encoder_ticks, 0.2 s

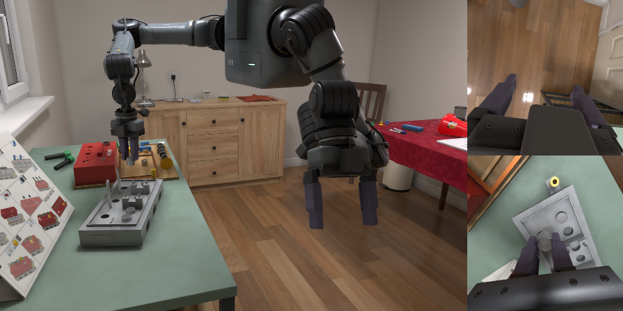R joints 92 33 -111 110 -71 -5 120, 417 -153 152, 0 -1 -100, -73 69 0, 25. L joints -25 18 41 134 46 -108 9, 221 595 227, 16 41 -90, 98 -19 9, 94. Torso joints 575. Base. Camera 634 980 511, -45 -84 -31, -88 47 1
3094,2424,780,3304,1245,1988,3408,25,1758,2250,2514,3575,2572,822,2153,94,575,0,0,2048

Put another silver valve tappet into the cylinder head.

3089,2330,797,3250,1240,2003,3396,19,1759,2244,2512,3572,2574,829,2148,94,579,0,0,2048
